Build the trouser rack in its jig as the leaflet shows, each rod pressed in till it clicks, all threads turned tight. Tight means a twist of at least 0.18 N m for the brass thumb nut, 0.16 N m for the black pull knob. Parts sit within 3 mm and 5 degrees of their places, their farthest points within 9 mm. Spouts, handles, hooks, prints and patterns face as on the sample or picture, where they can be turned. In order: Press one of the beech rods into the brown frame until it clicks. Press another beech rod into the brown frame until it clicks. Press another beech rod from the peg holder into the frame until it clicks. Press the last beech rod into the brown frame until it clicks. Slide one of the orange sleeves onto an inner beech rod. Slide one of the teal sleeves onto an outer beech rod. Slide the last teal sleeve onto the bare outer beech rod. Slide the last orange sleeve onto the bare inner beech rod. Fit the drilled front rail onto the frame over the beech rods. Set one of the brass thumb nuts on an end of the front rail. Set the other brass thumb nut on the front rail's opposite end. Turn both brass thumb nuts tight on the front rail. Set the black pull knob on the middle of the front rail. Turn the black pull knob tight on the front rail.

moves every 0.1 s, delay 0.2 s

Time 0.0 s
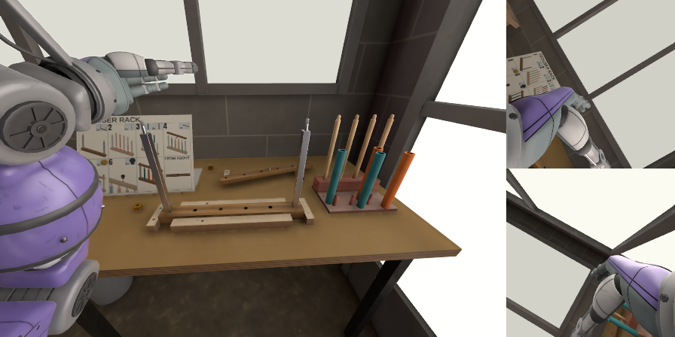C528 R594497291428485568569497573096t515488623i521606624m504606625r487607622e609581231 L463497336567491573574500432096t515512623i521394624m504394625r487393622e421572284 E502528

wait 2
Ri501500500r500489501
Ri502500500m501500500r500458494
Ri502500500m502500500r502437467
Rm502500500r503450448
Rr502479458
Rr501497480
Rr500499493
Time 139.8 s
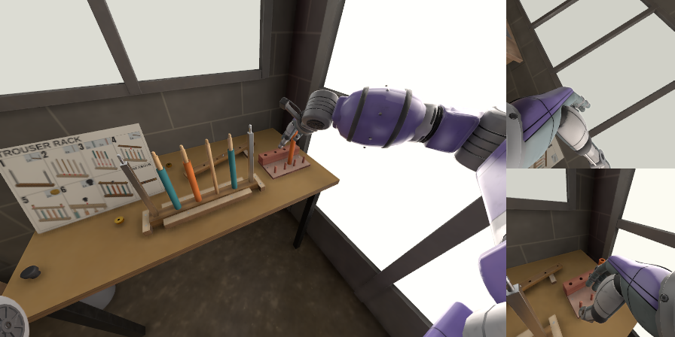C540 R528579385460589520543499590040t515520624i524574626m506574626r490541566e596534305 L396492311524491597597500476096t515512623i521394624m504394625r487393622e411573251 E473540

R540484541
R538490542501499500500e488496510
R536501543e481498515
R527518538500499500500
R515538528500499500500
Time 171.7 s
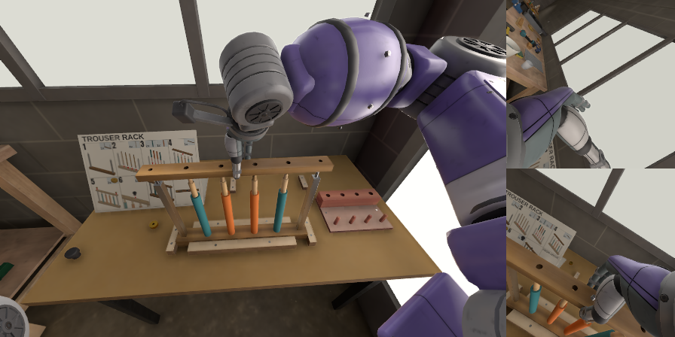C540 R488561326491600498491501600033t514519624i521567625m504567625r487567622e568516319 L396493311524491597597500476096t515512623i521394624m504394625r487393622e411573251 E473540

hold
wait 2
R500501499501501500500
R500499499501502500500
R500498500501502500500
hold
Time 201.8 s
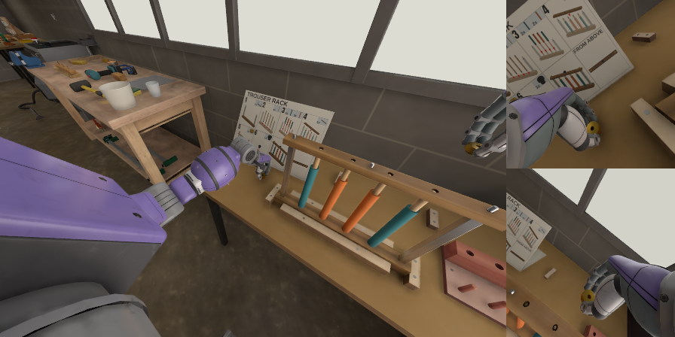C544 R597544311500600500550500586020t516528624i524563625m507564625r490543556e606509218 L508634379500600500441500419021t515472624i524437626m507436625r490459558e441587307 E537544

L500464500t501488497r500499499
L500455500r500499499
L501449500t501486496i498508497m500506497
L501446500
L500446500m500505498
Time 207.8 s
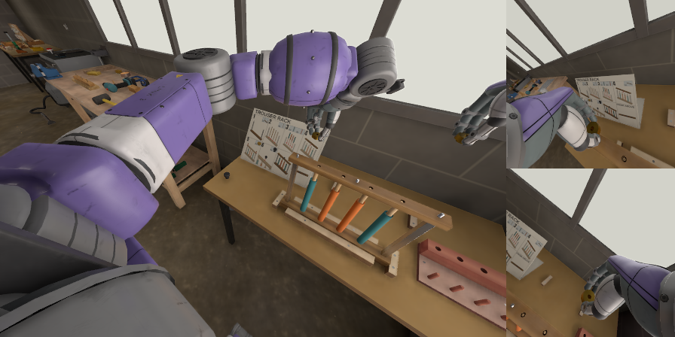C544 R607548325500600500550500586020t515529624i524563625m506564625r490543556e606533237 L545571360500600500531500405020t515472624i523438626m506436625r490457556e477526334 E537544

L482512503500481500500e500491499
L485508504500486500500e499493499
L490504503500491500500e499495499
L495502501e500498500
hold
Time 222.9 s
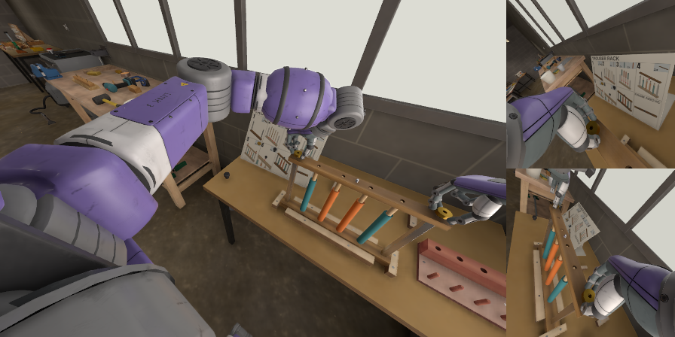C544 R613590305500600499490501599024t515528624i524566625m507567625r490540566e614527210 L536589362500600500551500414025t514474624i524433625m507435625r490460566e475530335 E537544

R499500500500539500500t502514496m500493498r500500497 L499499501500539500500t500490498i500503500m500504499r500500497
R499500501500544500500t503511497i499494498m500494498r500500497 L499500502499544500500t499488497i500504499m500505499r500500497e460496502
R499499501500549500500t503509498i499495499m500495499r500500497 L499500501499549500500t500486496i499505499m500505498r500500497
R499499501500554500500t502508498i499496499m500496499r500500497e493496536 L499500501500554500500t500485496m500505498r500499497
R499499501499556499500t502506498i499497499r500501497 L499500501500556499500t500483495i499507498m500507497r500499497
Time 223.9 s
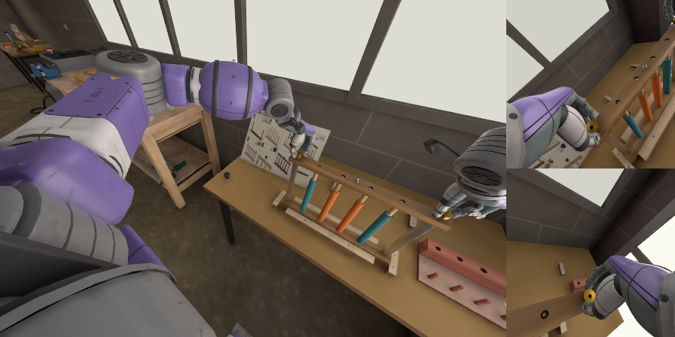C544 R613590306500600500600500502022t514529624i524565625m506566625r490542558e607522234 L536590362499600500410499457020t515471624i523435625m506436625r490458557e442528335 E537544

R499499501499539500500t501505499i499497500m500497499 L500500501500538500500t499490497i499505499m500505498
R499500501499536500500t500501500i500499500m500499500r500499500 L500500501500536500500t500497499i500502499m500502499r500500501
R499499500500526500500t500499500i500501500m500501500e487500519 L500499501499527499500t500501500i500499500m500499500r500501501
R498500500500504500500t500498500m500501500r500500501e496490505 L499500500499505499500t500501500m500499500
R499499500500482500500t500497500i500502500m500502500e506487490 L499500500500482500500t499502500i500498500m500498500
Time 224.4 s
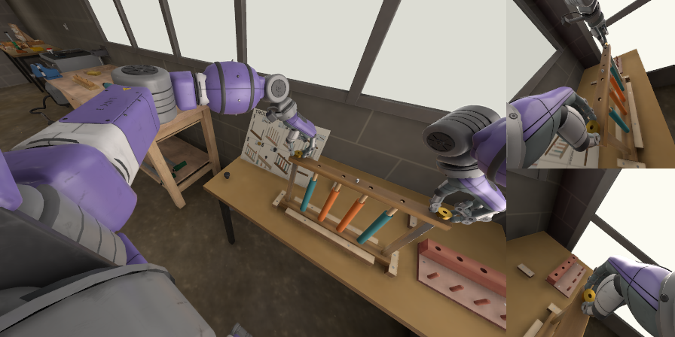C544 R613589306500600500581500442023t514528624i524566625m506567626r490542557e599525248 L536589362500600500402500518022t516472624i524434625m506435625r490458557e447534336 E537544

R499500499500468501500t500497500i500502500m500502500 L499500500500468501500t499502500i500498500m500498500
R500499499500462501500i500502500m500502500 L500499500500463500500m500498500
R500501499500460500500t500498500m500501500r500499501 L501500499500460500500e492493498
R500500500500458500500r500498504 L501500499500458500500t500501500m500497500r500501504
R500500500500457500500r500499505 L501500500500457500500t500502500i500499500r500501505
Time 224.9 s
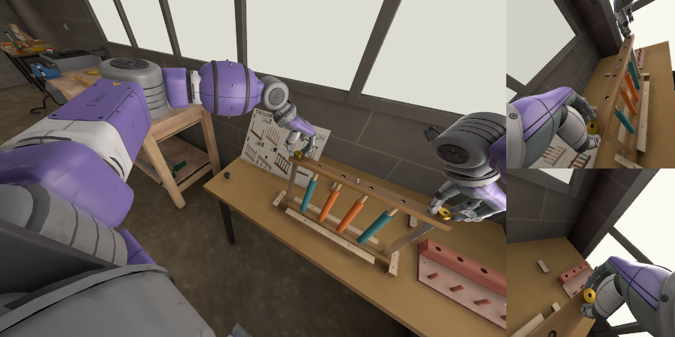C544 R612589306500600500599500483030t514525624i524569625m506570626r490542558e603521241 L535589362499600500403499475027t515474624i524431625m506433625r490458557e443530335 E537544

R501500499500455500500r500499506 L501500501500454499500r500501506
R501500499500450501500i500501500 L501499501501448499500r500501505
R501500499501448501500e512502457 L501499501501446500500
R501500500501450501500r500500501 L501499501501449500500r500500502
R500500500500451501500 L501500500500450500500e544498501
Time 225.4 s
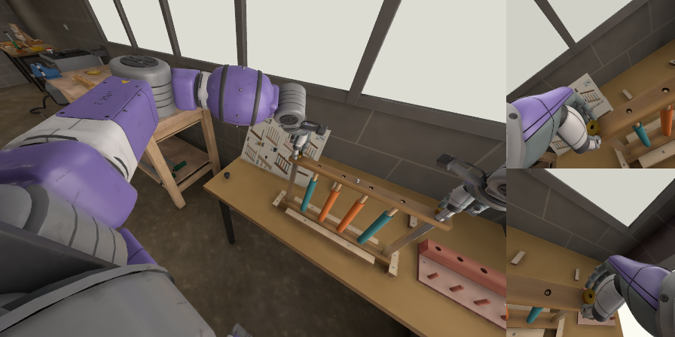C544 R612589305500600499579501561031t514524624i524570625m506570626r490540565e611520222 L536589362500600500453500412031t515476624i524430625m506430625r490460564e447529335 E537544

R501499500500455501500t501499501 L500500500500454501500r500500501
R502499500501460501500 L500500500500459501500
R502501500501463501500t501502500i500497500m500497500 L500502500499462501500t500499500m500502500
R501500501501466500500i500499500m500498500 L500501500500465501500t500496500i500503500m500505500
R501499501501471500500t501509498i499496499m500496498r500500499 L500500500500472501500e526498495
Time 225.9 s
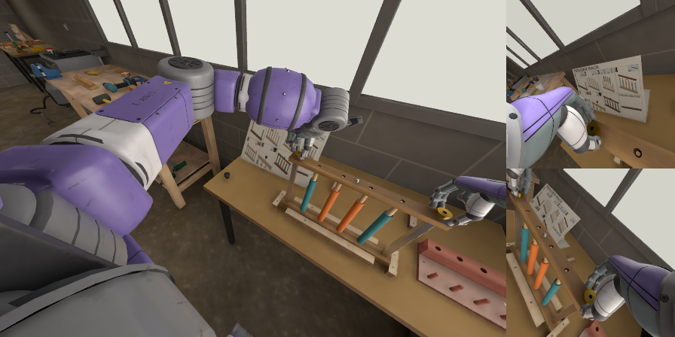C544 R613590305499600499511501599032t515523625i524570625m506570626r490540566e614522210 L536589362500600500532500405031t515476624i524430625m506430625r490460566e467530336 E537544

R500500500500491500500t500504500i500497500m500497500r500500501 L500500500500492500500i500503500e509489498
R499500500500513500500t500505499i499497499m500497499r500500499 L500499501500514500500t500499500i500499500
R498499500500528499500t500511497i499495499m500494498r500500497e498481498 L498500500500529500500t501494499i500501500m500503499r500500498
R498500500500534500500t502517495i499493498m500492497 L498501500500534500500t501491498i499502499m500504498r500500497
R499500501500536500500r500500497 L499500500500536500500t500490497i499504499m500504498r500500497
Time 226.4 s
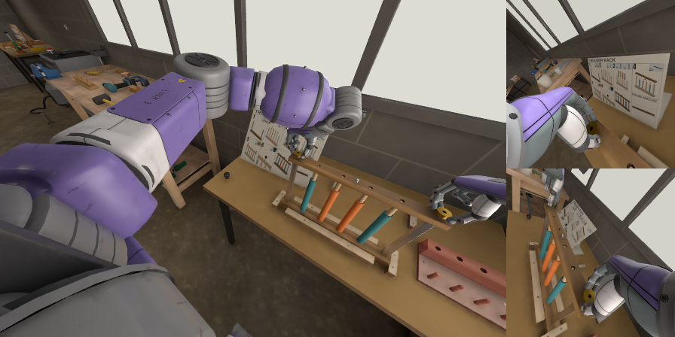C544 R613589305500600499502501600022t514529624i523566625m506566625r490540564e614523210 L536589362500600500540500408025t516474624i524433625m506435625r490460566e472528335 E537544

R499500501500540500500t503516495i499492498m500492497r500500497 L499500501500540500500t499488497m500504498r500500497
R499499501500546499500m500492497 L499500501499546500500t499488497i500503500m500505498r500500497
R499499501500551499500t503516495r500500497 L499500501499551500500t499486496i500504499m500507498r500500497
R499499502500556499500i499491498r500501497 L499500501500556500500r500499497e457500497
R499499502499555499500e487497545 L499500501500555499500t499484495i499506498m500509497r500499497
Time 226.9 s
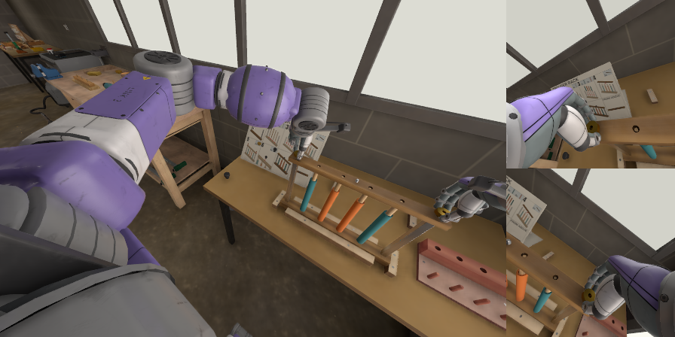C544 R613590305499600500563501578020t514530623i524566625m506565625r490540560e613519214 L536590362499600500475499403020t517471624i523436624m506436624r490460561e457528337 E537544

R499499501499550499500 L498500501500550499500i499505499
R499499501499544500500t504514496i499493498m499492498r500501498 L499499502499544499500t498485496r500499498
R500499501499541500500t504513497m499493498e484503535 L499500502499541499500i499506499
R499499501499541500500t503511497i499494498m500494498r500501499 L499500502500541499500
R499499501499540500500t502509498i499495499m500496499r500501500 L499500502500540499500t498488497i500505499m499508498r500499499e508517502
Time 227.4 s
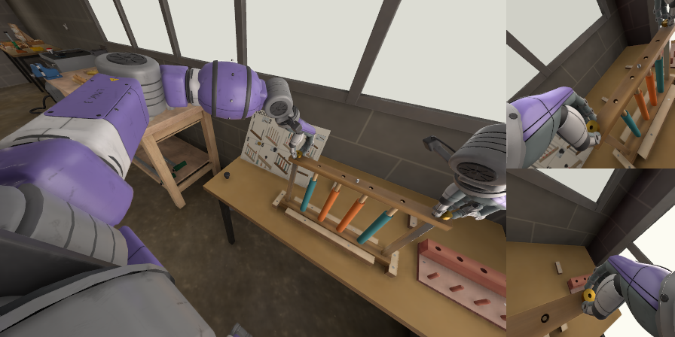C544 R613589306499600500600501493020t515530624i524565625m506565625r490542556e605520237 L536589362499600499407499464020t517470624i523436625m506436625r490458557e442529335 E537544

R499500501499537500500t501504499i499498500m500498500 L499500501500537500500t499495499i500502499m500504499
R499500501499532500500t499500500i500499500m499500500r500499500 L500500501500533499500t500501500i500500499m500500499r500500501
R498500500500522500500t500499500i500501500m500501500r500499500 L500500501500523499500t500501500i499499500m500499500r500501501
R498500500500510500500t500498500i500501500 Lt499502500i500498500m500498500
Rt501498500i500502500m500502500 Lt499502500i500498500m500498500
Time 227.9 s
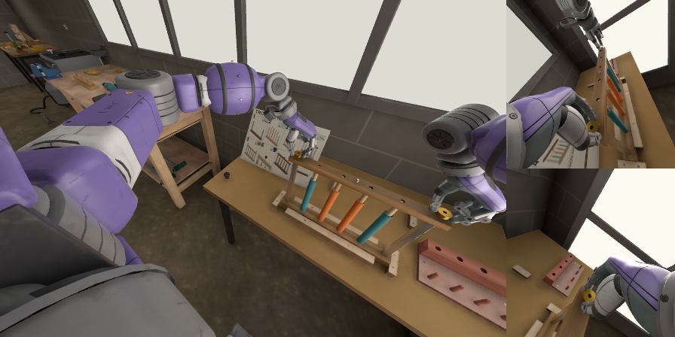C544 R613589306500600500580500440023t515528624i524566626m505566626r490542556e599524248 L536589362500600500402500520022t518472624i524435624m506435625r490458557e447535335 E537544

Rt500497500i500502499m500502499 Lt499502500i500498500m500498500
L500500500
Lt499502500m500498500r500501503
R501500499500491500500 L500500500500492500500t498502500i500499500m500498500r500501505
R501500499500480500500t500499500r500499504e508491488 L500500500500481501500r500501506
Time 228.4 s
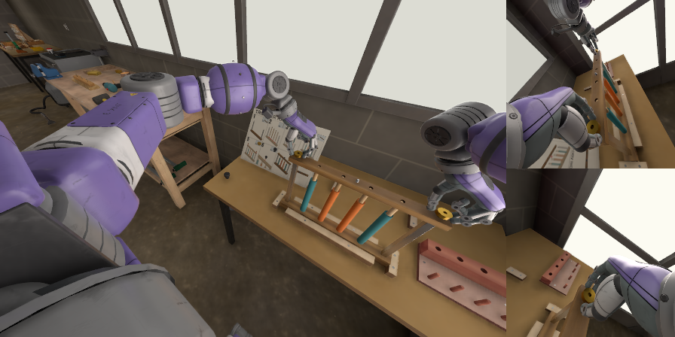C544 R612589306500600500578500437029t515525624i524569625m506569625r490542556e598525249 L536589362500600500403500524027t518474624i523432625m506432625r490458557e449535336 E537544

R500500499500470500500r500499505 L499500499500470501500t498501500i500498500r500501505
R499500499500464500500t500499500r500499506 L500500499500463500500i500499501r500500504
R500500499500460500500m501501500r500499506 L500500499500459499500
R501500500500459500500t500499500e516492468 L501500499500459499500
R501500500500458500500 L501500499500458500500
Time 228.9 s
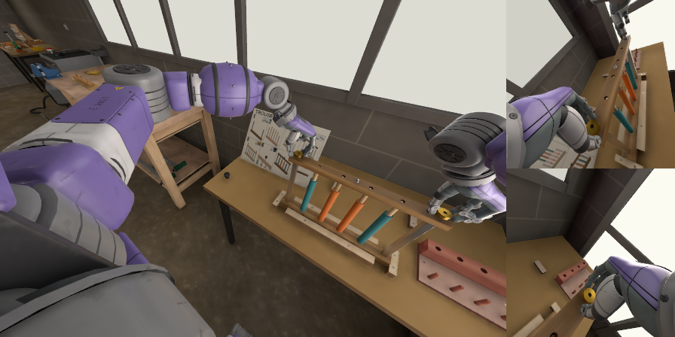C544 R613589305500600500598500478030t515524624i524570625m506569625r490540562e603521242 L536590362499600500402499479031t515476624i523430625m506430625r490460565e443532335 E537544

R500500499500456501500 L501500500500456500500
R500499499500450501500r500500501e515499456 L501499501500449500500
R500500499501446501500 L501499501500445500500
R501500499501445501500e509502459 L501499501501444500500
R501500499500447501500e505499470 L501500501501446500500
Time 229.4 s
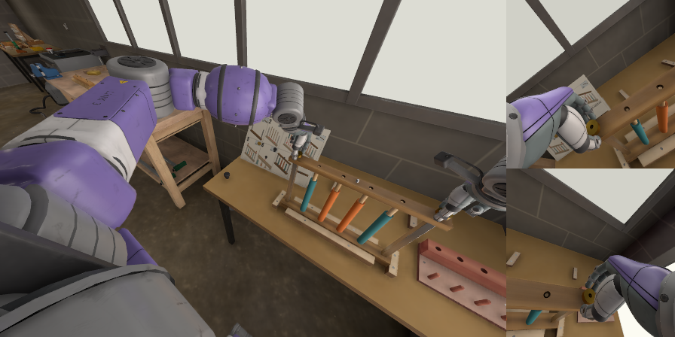C544 R612589305500600499576501565031t515524624i524570625m507570625r490540566e612519219 L536589362500600499457499410031t515476624i523430626m506430625r490460566e450529336 E537544

R501499500500454500500 L500500501501452500500
R501501501501461501500 L499502500500459501500
R502499501501463501500t500501500m500499500 L499500500500462501500t500499500i500502500m500501500
R502500501501466500500t500504500i500497500m500496500 L500500500499466501500i500501500m500501500
R501500501501470500500e501512504 L501500500499470501500t501494499i500504499m500503499r500500499e527500495
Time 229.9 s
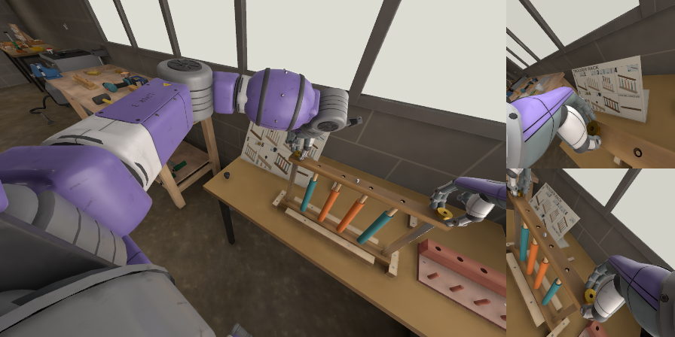C544 R613589305500600499506501600031t515524624i524570625m507570625r490540566e614521209 L536589362500600500537500407030t515476624i523431626m506430625r490460566e470531336 E537544

R500500500500489500500t500503500m500496500 L500500500500489500500t501487497i500507498m500506498r500500497e512491497
R499500500500512500500i499501500m500499500 L500500500500513500500t502482495i499509497m500508497
R498499500500527500500t501508498i499498500m499497499r500501498 L498499500500528500500i499506498r500500497
R498501499500533500500t501513497i499495499m499495498r500500497e498487500 L498500501500534500500t501485496i499506499m500506498r500500497e471494505
R499500500500534500500t502514496i499494499m500494498r500500497 L499500501500535500500
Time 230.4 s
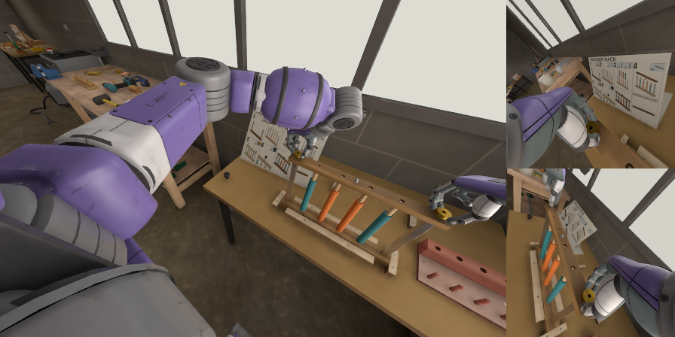C544 R613590305499600500501500600024t514528624i523567625m506566625r490540566e613521210 L536590362500600500542500409020t517471623i523436624m506435624r490459562e472530335 E537544

R499500501500538500500t502514496i499494498m500492497r500500497 L499500501500539500500t499485496r500500497
R499499501499544499500t502514496i499493498r500500497 L498500501500545500500
R499499502500549499500t502515496i499492498m500491497r500500497 L498500501500549500500r500499497
R499499502500553499500r500500497e491495537 L498500501500553500500
R499499501500555499500r500501497 L499500501500556500500
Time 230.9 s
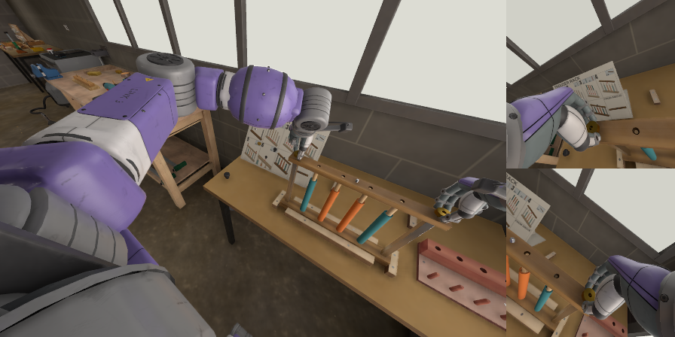C544 R613590305499600499560501580021t514530624i523566625m506566625r490540561e613518214 L536589362500600500480500402020t517471624i523437625m506435624r490459559e458528337 E537544

R499499501499551499500e485497544 L498500501500553499500t498485496r500499499
R500499501499546499500t502514496m499492497r500501498 L498500502500547499500
R500499501499542500500t502511497i500494499m499493498r500501498 L499500502500543499500t498487496i500505498m500504499r500499499
R500499501499542500500i500495499e483505534 L499500502500542499500t498488497r500499499
R500500500499541500500t501510497m500495498r499501499 L499500502500542499500t498489497i500504499
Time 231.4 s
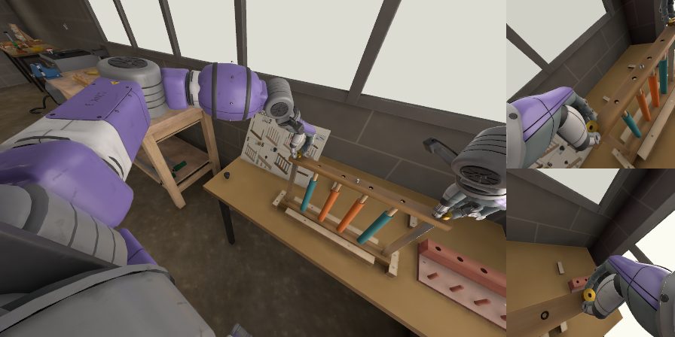C544 R613589305499600500600501497021t515530624i523566625m506565625r490542557e605518236 L536589361499600499408499460020t516470624i523436625m507435624r490458556e442530335 E537544

R499500500499538499500t500505499i499498499m500497499 L500500502501539499500t499495499i499502500m500502500e513517502
R499500500500533500500t499500500i499500500m500500499r500499501 L500500501501535499500t501500500i499500500m500501500r500501501
R499499500500518500500t500499500i500501500m500501500r501499501 L500500501500519499500t500501500i499500500m500499500
R500500500500495500500t500499500i500501500m500501500 L500500501500496499500t499501500i500499500
R500500499500475500500t500498500i500502500m500502500 L500500501501476500500t499501500i500498500m500497500
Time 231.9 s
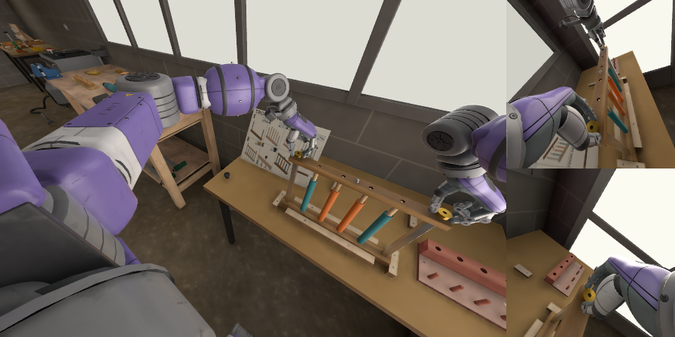C544 R613590306500600500582501442023t515529624i523567625m506566625r490542556e599521248 L536589362500600500402500517022t517472624i523435625m507434625r490457556e447536335 E537544

R500500499500464500500t500497500i500502500m500502500e514488476 L499500500501464500500t499502500i500497500
R500500500500460500500i500502500m500502500 L500500500500460500500
R500500500500458500500t500498500i500501500r500500501 L500500500499459500500m500500499
R500500500500457500500t500498500i500499500m500501500r500499505 L501500500500457500500
R500500499500455500500i500499500r500499505e515495463 L501499500501455499500t499501500i500499500m500499500r500501504
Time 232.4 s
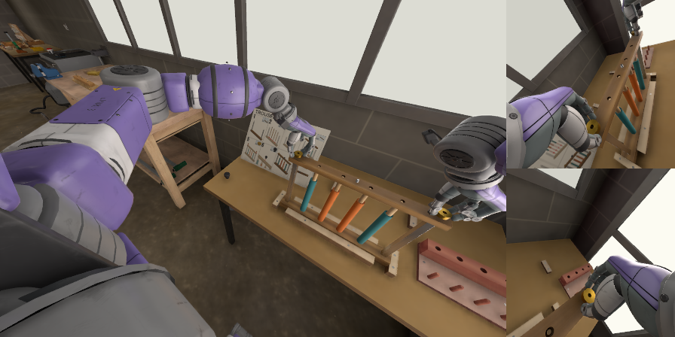C544 R613590305500600500600500498029t515526624i524570625m506569625r490541557e605518236 L535590362499600500408499460028t516474624i523432625m507432624r490458557e442532335 E537544

R500500499500449501500i500500501r500499506 L501500500501448499500t499502500m500499501r500501505
R500499499500446501500i500501500r500500505 L501500501500445500500i500499500m500499501r500501505
R501500500501448501500e510503460 L502500501500447500500i500499500m500499501r500501505
R501500500501450501500e505497471 L501500500500449500500r500501504
R501500500501455501500 L500499500500454500500r500500503
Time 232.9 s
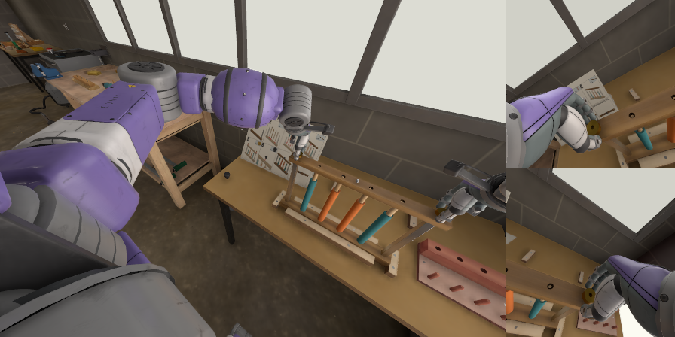C544 R612589305500600499571501571031t515524624i524570626m506570625r490540565e611517220 L536589362500600499465500407030t516476624i523431625m507431625r490459562e449531336 E537544

R501500500501462501500 L499501500500460501500
R501499501501464500500 L500500500500463501500r500500501e535502497
R502499501501466500500t500504500i500496500m500495500e504520496 L500501499500465501500t499496500i500504500m500505500
R502500500500468500500 L500500500500468501500e530497495
R501501499500480500500t500501500i500498500m500499500 L500501500499481501500t500501500
